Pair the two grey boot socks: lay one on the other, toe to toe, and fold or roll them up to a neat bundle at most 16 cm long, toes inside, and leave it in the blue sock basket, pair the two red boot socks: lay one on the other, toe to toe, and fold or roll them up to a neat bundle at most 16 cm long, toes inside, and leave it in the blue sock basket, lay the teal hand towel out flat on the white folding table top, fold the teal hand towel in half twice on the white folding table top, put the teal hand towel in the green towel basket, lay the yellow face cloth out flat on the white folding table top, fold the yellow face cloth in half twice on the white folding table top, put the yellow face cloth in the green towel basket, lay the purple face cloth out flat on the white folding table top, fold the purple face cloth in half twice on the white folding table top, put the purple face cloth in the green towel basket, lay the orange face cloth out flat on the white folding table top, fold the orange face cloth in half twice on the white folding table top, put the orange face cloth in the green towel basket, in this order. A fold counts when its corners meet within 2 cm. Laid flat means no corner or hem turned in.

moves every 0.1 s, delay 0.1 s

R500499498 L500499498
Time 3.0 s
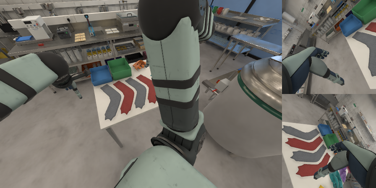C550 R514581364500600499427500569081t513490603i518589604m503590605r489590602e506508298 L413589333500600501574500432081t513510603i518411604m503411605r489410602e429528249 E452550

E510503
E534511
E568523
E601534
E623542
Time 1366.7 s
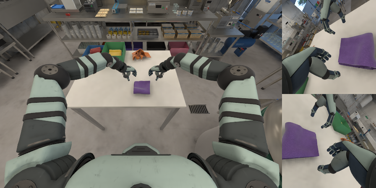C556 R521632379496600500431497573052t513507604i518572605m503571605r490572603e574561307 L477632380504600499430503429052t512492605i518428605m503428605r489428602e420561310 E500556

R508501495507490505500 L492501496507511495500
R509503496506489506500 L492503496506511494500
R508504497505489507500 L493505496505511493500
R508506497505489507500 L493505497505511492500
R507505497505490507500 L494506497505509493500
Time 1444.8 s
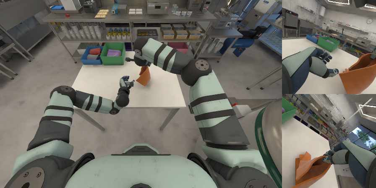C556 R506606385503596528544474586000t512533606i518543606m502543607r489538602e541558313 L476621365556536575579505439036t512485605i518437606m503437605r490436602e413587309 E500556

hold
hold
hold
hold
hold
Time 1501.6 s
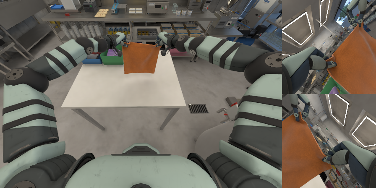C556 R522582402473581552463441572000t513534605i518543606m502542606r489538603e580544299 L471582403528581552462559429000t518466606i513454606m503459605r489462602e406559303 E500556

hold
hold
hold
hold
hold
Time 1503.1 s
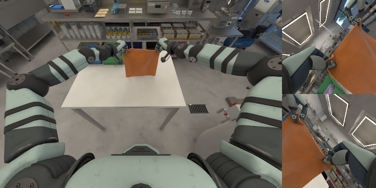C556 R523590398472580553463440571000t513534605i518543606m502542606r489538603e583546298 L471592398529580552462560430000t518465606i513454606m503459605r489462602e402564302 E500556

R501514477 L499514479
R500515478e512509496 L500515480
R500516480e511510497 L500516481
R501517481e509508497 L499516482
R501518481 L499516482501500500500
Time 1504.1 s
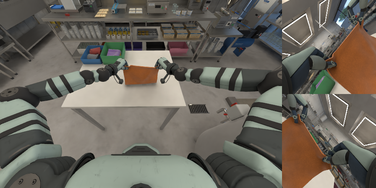C556 R523608378472579554464439571000t513534605i518543606m502542606r489538603e594552293 L470609380530579553462561430000t518466606i513454606m503459605r489462602e391572295 E500556

R500517482 L500517483
R500518482m502493496 L499517482
R500518481 L499517482e495514494
R501517481 L499516482
R501517481 L500516482
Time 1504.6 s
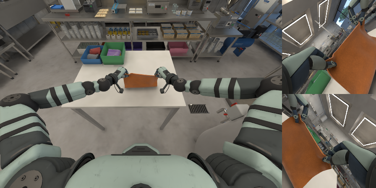C556 R523617369472579554464439570000t513534605i518543606m504542606r489538603e597558293 L470619371529579553462561430000t518466606i513454606m503459605r489462602e388577292 E500556

R500517481i498487494 L500516482
R500517481 L500517481
R501517481 L499516481500500499500
R501517481i494488495m500492496 L500516481
R500517481 L500517482
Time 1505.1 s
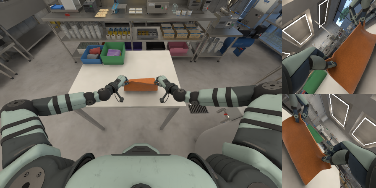C556 R523626359472579554464439570000t516534606i523542605m504542606r489538603e599564292 L470627362530579553462561430000t518466606i513454606m503459605r489462602e386582288 E500556

R500518482 L500517483
R500518483i500486494 L499517483
R501519483501500501500 L499518483
R500519483 L499518483
R500519483 L500518484
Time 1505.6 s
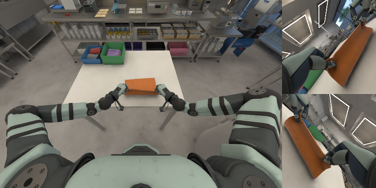C556 R523636350471579554464439570000t513534605i514544606m503540605r489538603e599573293 L470637353530579553462561430000t518466606i513454606m503459605r489462602e385588286 E500556

R500519484 L500517485
R501518485 L500516486
R501515488 L500514488
R501510491 L500510491
R500506494 L500506494
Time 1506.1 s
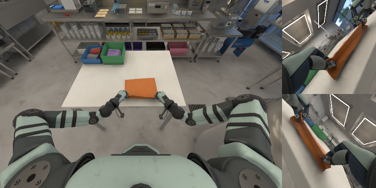C556 R523646343471579554464438570000t513534605i514544606m503540605r489538603e598583293 L470646346530579553462561430000t518466606i513454606m503459605r489462602e385594285 E500556

R500503497
hold
hold
hold
R500499497 L499500496501500500500e499505496
R499500496 L499500492
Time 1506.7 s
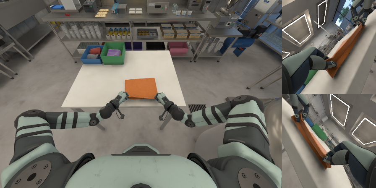C556 R523647343471579555464438570000t513534605i514544606m503540605r489538603e598585293 L470647346530579553462561430000t518466606i513454606m503459605r489462602e386596284 E500556

R499500496 L498500490
R498500496 L498500490
R499500496 L498501490
R499500496 L498500490500499500500
R499500496500500499500 L498500490501499500500
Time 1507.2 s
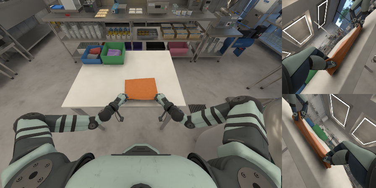C556 R522647341471579554464438570000t513534605i514544606m503540605r489538603e598586293 L469647341530579554462561431000t518465606i513454606m503459605r489462602e384598282 E500556

R499500496 L499500491
L499500494
hold
hold
L500499499
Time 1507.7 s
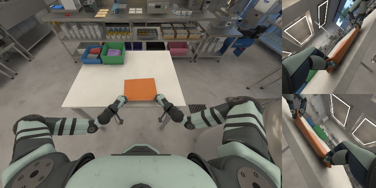C556 R522647340472579554463439570000t513534605i514544606m503540605r489538603e597587293 L468647338529579555462562431000t518465606i513454606m503459605r489462602e384599280 E500556

Lt497479491
L501499498t496489495i504508497m500498499r499493501
Lt495507499i504495500m500482502r498483501
Lt494520499i503482499m500475501r499474501
L501499499t493522499m500479500r500478500
L502499499i501484499m500489498r501488499
Lt499508500i500493500r502495499
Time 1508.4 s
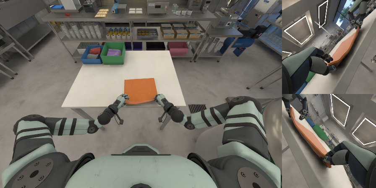C556 R522647340472579554463439570000t513534605i514544606m503540605r489538603e598587293 L469647338529579555462562431028t514480605i517441606m503437606r488439603e384599281 E500556

L502499498t500502500
hold
L502499498i500501500
hold
L502499499499500500500
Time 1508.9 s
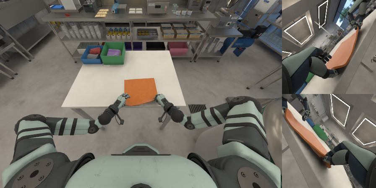C556 R522647340472579554463439570000t513534605i514544606m503540605r489538603e598587293 L470647338529579555462562431041t513487605i517434606m503434605r490434602e385599281 E500556

hold
L500499497
L499498495501500500500
L499498494
L499498494
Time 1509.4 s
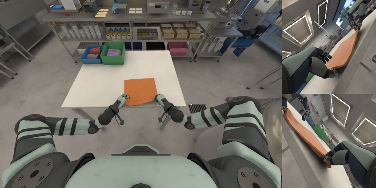C556 R522647340472579554463439570000t513534605i514544606m503540605r489538603e597587293 L470647337529579554462562431041t513487605i517434606m503434605r490434602e385599281 E500556

L499498495501500499500
L499499495
L500499495
L499498494
L498499493
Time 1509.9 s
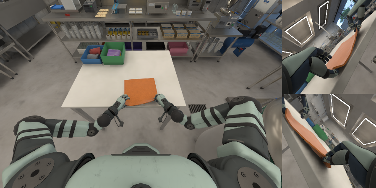C556 R522647340472579554463439570000t513534605i514544606m503540605r489538603e598587293 L469646335530578555463563431041t513487605i517434606m503434605r490434602e384600280 E500556

L498500491501501500500
L498499490
L498499490500501500500
L498500490
L498500491
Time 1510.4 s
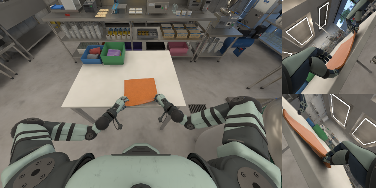C556 R522647340472579554463439570000t513534605i514544606m503540605r489538603e598587293 L468646331531578555462563432041t513487605i517434606m503434605r490434602e383600277 E500556

L499499494
hold
L500500499
hold
hold
hold
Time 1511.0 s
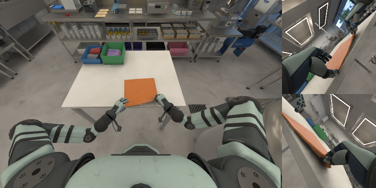C556 R522647340472579554463439570000t513534605i514544606m503540605r489538603e598587293 L468646328531578555462563432041t513487605i517434606m503434605r490434602e382600276 E500556

hold
hold
L501500499
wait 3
L500494500500501500500t500497500i500502500m500503501r500503500
L501488502498501501500t500493499i500505499m500501500
L502482506496500502500t500499500i500502500r500501500
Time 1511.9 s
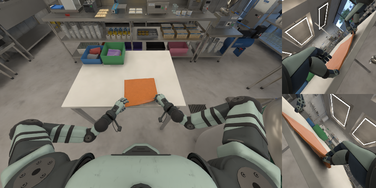C556 R522647340472579554463439570000t513534605i514544606m503540605r489538603e598587293 L468646328531578554461563432040t513487605i517435606m503434605r490434602e382600276 E500556

L503480512494500504500t500496500i500502500m500502500r500501500
L503483522491500505500t500501500i500499500m500501500
L502488532489499506500e502462518
L501491542488498507500e510462525
Re502502498 L499494547487497508500e519464530
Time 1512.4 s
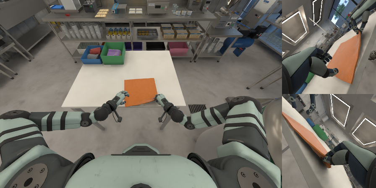C556 R522647340472579554463439570000t513534605i514544606m503540605r489538603e598587293 L469637338525586544458551425034t513484604i517437605m503437605r490437602e381586282 E500556

L499495548486497507500e525468534
L499497547486497507500e530476532
L500501546486496507500
L501506546486496507500
L502510544487496507500
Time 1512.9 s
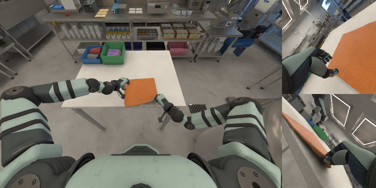C556 R522647340472579554463439570000t513534605i514544606m503540605r489538603e598587292 L469636363512596524458526413035t513484604i517437605m503436605r490437602e394571298 E500556

L502514539487496506500
L501518529489497505500
L500520519492498504500
R499499498 L499517510495499503500
L499513504
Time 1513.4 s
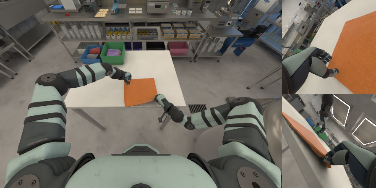C556 R522647340472579554463439570000t513534605i514544606m503540605r489538603e598587292 L469644381502600502461503408035t513484604i517437605m503436605r490437602e414570309 E500556

L500507501
L500502499500500500500
L499499499
hold
hold
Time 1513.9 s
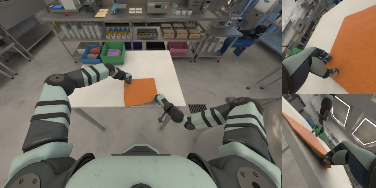C556 R522647340472579554463439570000t513534605i514544606m503540605r489538603e598587292 L469648382501600500461500408035t513484604i517437605m503436605r490437602e418572311 E500556

hold
L499499499
hold
L499499499
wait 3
L499501499
L500503499
L500505499
L500504499
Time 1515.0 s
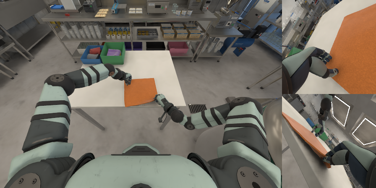C556 R522647340472579554463439570000t513534605i514544606m503540605r489538603e598587292 L469649382501600500461500408035t513484604i517437605m503436605r490437602e418573311 E500556

L500504498
L500504498500500501500e501507500
L500504499
L499499499500500500500
hold
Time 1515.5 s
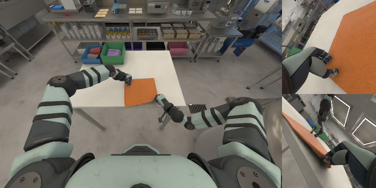C556 R522647340472579554463439570000t513534605i514544606m503540605r489538603e598587292 L469650383500600500461500408035t512484604i517437605m503437605r490437602e418575311 E500556

hold
hold
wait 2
L500500500
hold
L501500500500501500500m500500501
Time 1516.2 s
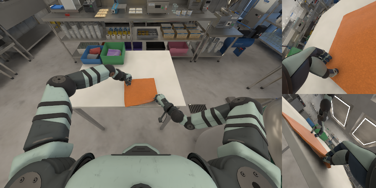C556 R522647340472579554463439570000t513534605i514544606m503540605r489538603e598587292 L469650382500600500461500408035t513484604i517437605m503437605r490437602e418574311 E500556

L501500501t500500501
L502500503500502500500
L504500505500503500500
L505500505500503500500
L504500505500503500500
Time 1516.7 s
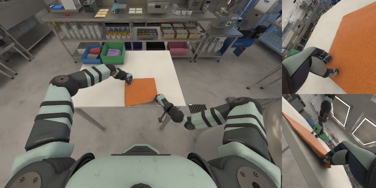C556 R522647340472579554463439570000t513534605i514544606m503540605r489538603e598587292 L471650385500600500458500409035t512485605i517437605m503437606r490437602e420575312 E500556

L503500504500503500500
L503500503t500499499i501499501
L502500503500502500500
L502500503500502500500m500499500
L503500503500502500500
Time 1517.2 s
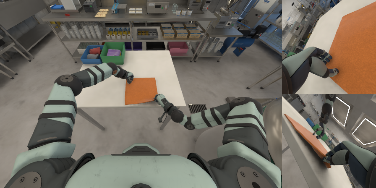C556 R522647340472579554463439570000t513534605i514544606m503540605r489538603e598587292 L472650387500600500454500411035t513484604i518437606m503437606r490437602e423575312 E500556

L502500503500502500500
L501500501i500499500
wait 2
Rm501495497r500501500 Li499499499
Rt500508497i502495498m500505501r499511502 Lt501500500
R499499499t499483501i502517502m500525502r499529503 Lm501499499
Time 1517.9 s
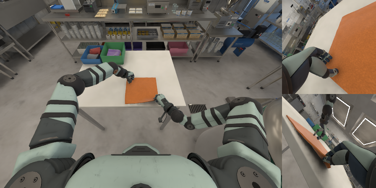C556 R522647340472579554463439570000t513534605i514544606m503540605r489538602e598587292 L473650388500600500452500412035t513484604i518437606m503437605r490437602e426575313 E500556

Rt499466500i502531501m500535501r499536501
Rt499463498i502535498m500534498r500531498 Lt500501500
Rt500476498i501524498r502518497
R499501498t500484497i501510498m500509498r502509498 Lt500499500m500498500r500501500
Rt501486498 Lt500494499i500502500m499500500r500504500
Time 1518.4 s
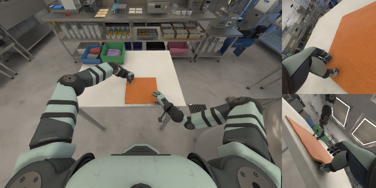C556 R521646340472579555464438570058t513508606i517578606m503578605r488577603e598587292 L473650388500600500452500412036t513484604i517436605m504436604r490437602e426575313 E500556

R499503498500500500500t501485498 Lt500489498i500505499m499502500
Rt501484498 Lt501487497i500507499m500504500
Rt501483497 Lt500491499r500502500
Rt501482497 Lt500498500i500502500r500503500
R500504496t501481496 Lt500502502i500500501
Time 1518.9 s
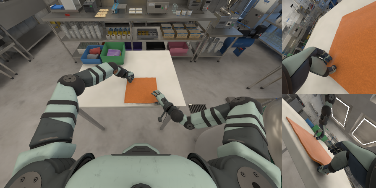C556 R521646340471578555464438570063t512504605i518580605m503580605r490581603e598587293 L473650388500600500452500412020t514473602i517442604m504439604r490441602e426575313 E500556

R501503495501500500500t501481496 Lt500504501m500501501r500503500
R501503494
R501504493t502483496 Lm499502500r500503500
R501504493501500500500t502484496 Lt500502501
R501504494 Lm500501500
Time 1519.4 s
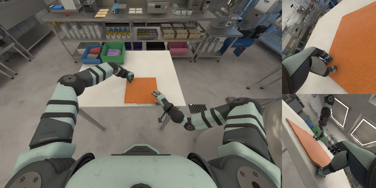C556 R521645339471578556464437569069t512499605i518580605m503580605r490581603e598588292 L473650388500600500452500412022t513475603i517443605m504440605r490445602e426575313 E500556

R501503494501500500500t502485495
R501503493
R501504491501500501500
R501505490502499501500t502489496
R501505489502499501500t503492497
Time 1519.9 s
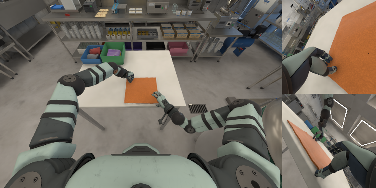C556 R521644336470576557465435568074t513494603i518580605m503580605r490581603e599590291 L473650388500600500452500412022t513476604i517443605m504441605r490446602e426575313 E500556

R500502490503499501500t500502501e503513492
R500500489503499501500t498510503e505512490
R500500489503499501500t498511504e505510491 Lr500501500
R500500490502499501500t499508502e504508492
R499500490502499501500e504508492
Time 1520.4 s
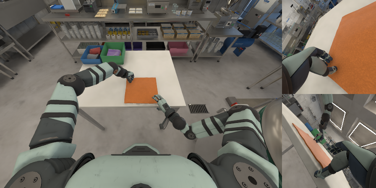C556 R521646331468573560464432564074t513494603i518580605m503580605r490581603e600596287 L473650388500600500452500412022t513477604i517443605m504441605r490446602e426575313 E500556

hold
R500500497
hold
hold
hold
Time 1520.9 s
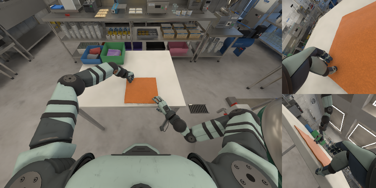C556 R521646329466572561465431563070t513498604i518580605m503580605r490581603e601598285 L473650388500600500452500412022t513477604i517443605m504441605r490447602e426575313 E500556

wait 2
R498500499
hold
Lt500501500
R500499499
hold
R500498499499500500500 L500498499t500503501i500498501m500498501r499497500
R500496500498500499500 L500493498t499512501i500489501m500490501r499488501
R499495501495500497500 L499488497t500521501i500481501m500482501r500478501
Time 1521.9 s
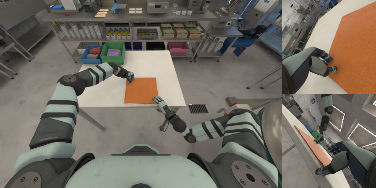C556 R521646329466572560465431563070t513498604i518580605m503580605r490581603e601598285 L473650388500600500452500412024t513478604i517442605m504441605r490447602e426575313 E500556

R499493502491500496500 L498483496t500522500i500480500m500482500r500476500
R499493503488500494500 L498483489t500515499m500487499
R500496505487500493500 L498486479r500491499
R499498505487501493500 L498490468499500500500r500497499
R499498505486501492500 L497492459498500501500
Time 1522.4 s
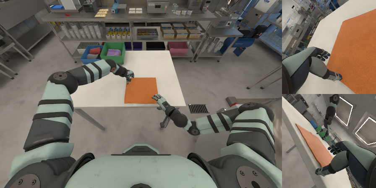C556 R521644331473584547460445573070t513498604i518580605m503580605r490581603e604585286 L473643383500600500452500412068t512501605i517420606m504420605r489420603e420570311 E500556

R499498505486501492500 L497494454
R501499505486501492500 L497496453499500501500
R501500505486501492500e479455514 L496498455498501501500
R502499505485501491500e474458514 L496500457
R502499505484501491500 L496501460498500500500
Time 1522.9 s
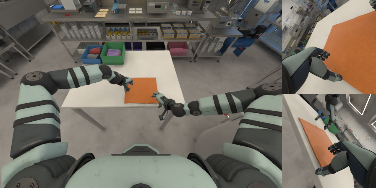C556 R522643333485595526455470584070t513498604i518580605m503580605r490581603e598563292 L471641361498600497452497412070t512502605i517420606m504419605r489419602e407565306 E500556

R502499505484501491500 L495503461498500501500
R502500504485501492500 L495504463e489501493
R501499503487501493500 L495505466499500501500e490504494
R501499502490500494500 L497504473e493504496
R500499501494500496500 L498503482499500500500
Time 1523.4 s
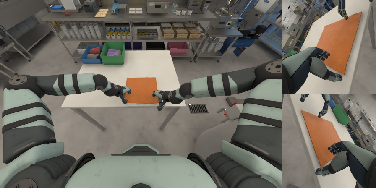C556 R523643335499600500454499589070t513498604i518580605m503580605r490581603e585547298 L469642341497600495452495412070t512502605i517420606m504419605r489419602e400564301 E500556

R500500500496500498500 L499502490
hold
hold
R500499499 L500499499
hold
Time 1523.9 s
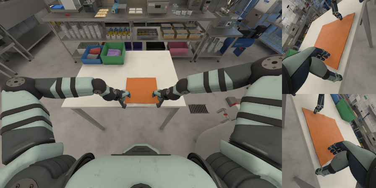C556 R523643336503600493454507589070t513498604i518580605m503580605r490581603e582546299 L468643336497600494452494412070t512502605i517420606m504419605r489419602e398565300 E500556

hold
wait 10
R500503502500500499500 L501503500499500501500
R500507504499500499500 L501507502498500502500
R500509506498500499500 L501508503497500502500
R501508505498500499500 L501507503497500501500
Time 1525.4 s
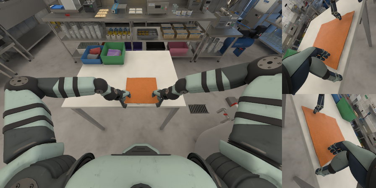C556 R523645337504600492454508589070t513498604i518580605m503580605r490581603e581546300 L469646337495600492452491413070t512502605i517420606m504419605r489419602e400565301 E500556

R501506503499500499500 L501506501
R500505500499500499500 L500505500500500501500
R500504499 L500504499500500501500
R500504499 L500504499
R500504499 L500504499499500500500
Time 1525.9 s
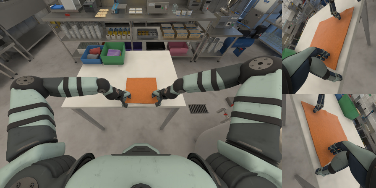C556 R524649338505599490455511588070t513498604i518580605m503580605r490581603e579548302 L469649338494599490452488413070t512502605i517420606m504419605r489419602e402567303 E500556

R500504499499500499500 L500503499
L500502499
L500502499
Rm501500501 Li501500499
hold
R500502499500499500500 L500502498i501499499
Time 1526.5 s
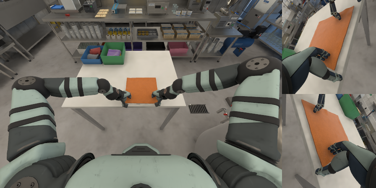C556 R523650339506599490455512588070t513498604i518580605m503580605r490581603e578549303 L469649338494599490452488413069t512502605i517420606m503420605r489419602e402567303 E500556

R500502496500499501500 L500502496500500500500
R501502493500500501500i500501500m501501500 L500502493501500499500m500499501
R501502491501500501500 L500502491502500499500m500499501
R501502491502500501500 L499502491502500499500
R501503491504500502500 L499504492504500497500i500500501
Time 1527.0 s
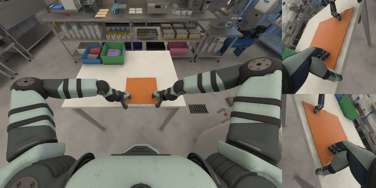C556 R523650337504600492454509588071t513498604i518581605m504582605r490581603e580550302 L469650337495600492452491412071t512502605i518419605m503418605r489419602e401568302 E500556

R501504492506500504500i500499500 L500505492506500496500
R501505492508500505500m500499501 L500505492507500496500m500502501
R501505492508499505500 L500505492508501496500m501503501
R502505492508499505500i500499500m500498501 L500506492508501495500i499501500
R501506492509500505500 L500505492508500495500m501504500
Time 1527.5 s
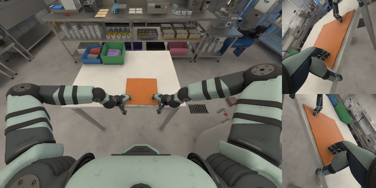C556 R523651334498600504454495588071t513498604i518581605m504582605r490581603e586554300 L469651334502600505452505412071t512502605i518419606m503417606r489419602e395572298 E500556

R501506492509500505500m500497500 L500505492508500495500
R501506492509500505500i500499500 L500505492508500495500i500501500
R501505492509500505500m500496500 L500505493508500495500m500503500
R501505492509500505500i500498500 L500505493508500495500m500503500e488525482
R501505493509500505500 L500505493509500495500
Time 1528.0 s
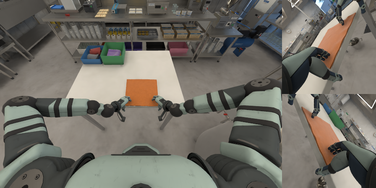C556 R523653332489597521455477586071t513498604i518581605m504582605r490581603e595566296 L470653332511597520454522414070t512502605i517420605m503419605r489419602e387581291 E500556

R501505493509500505500 L500505494510500495500
R501505493510500505500i500499501 L499505494510500495500i501500500
R502506494510500505500m499498500 L499505494510500494500
R502506494510500505500i500500501 L499505494510500494500
R501505493510500505500 L500505494510500495500
